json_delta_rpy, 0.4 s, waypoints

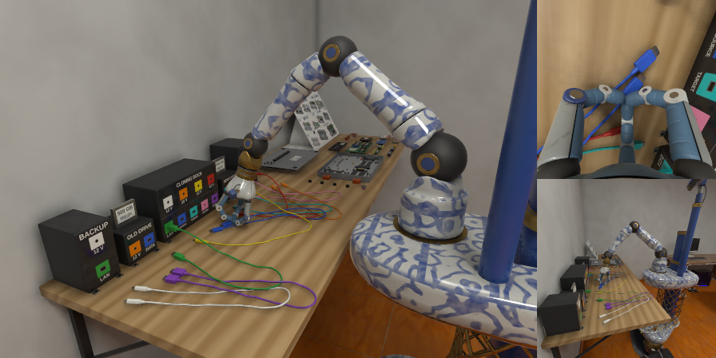R 598 30 6, 26 23 -94, 93 -32 18, 3, tips 0 -11 132, 7 4 129, -7 6 131. Base. Camera 42 841 494, 43 -83 -34, -89 -45 -4

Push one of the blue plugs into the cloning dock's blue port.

{"arm": {"position": {"x": 0.2, "y": -0.6, "z": 22.2}, "grip": 0.00, "thumb": {"thumb_x": 0.0, "thumb_y": 2.4, "thumb_z": -1.7}, "index": {"index_x": -1.3, "index_y": -0.3, "index_z": -0.6}, "middle": {"middle_x": 2.9, "middle_y": -3.4, "middle_z": -2.6}}}
